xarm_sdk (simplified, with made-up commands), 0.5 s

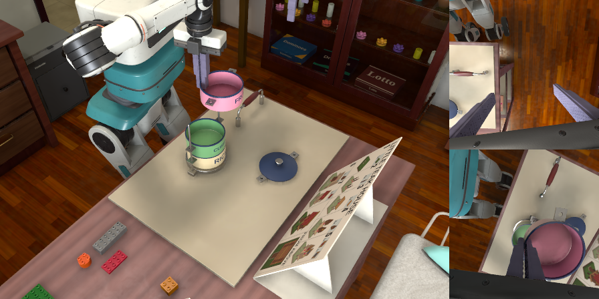R 334 -126 279, 0 0 -100, 100 8 0, 4. L 440 351 302, 0 0 -100, 0 100 0, 128. Camera 816 -935 1010, -31 61 -73, 89 45 0
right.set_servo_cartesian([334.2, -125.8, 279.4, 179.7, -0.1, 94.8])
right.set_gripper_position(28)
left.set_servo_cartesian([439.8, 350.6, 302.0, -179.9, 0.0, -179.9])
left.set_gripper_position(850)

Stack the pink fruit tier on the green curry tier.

right.set_servo_cartesian([300.5, -157.1, 276.3, 179.8, -0.2, 83.6])
right.set_gripper_position(2)
left.set_servo_cartesian([439.5, 350.5, 302.4, -180.0, 0.1, -179.8])
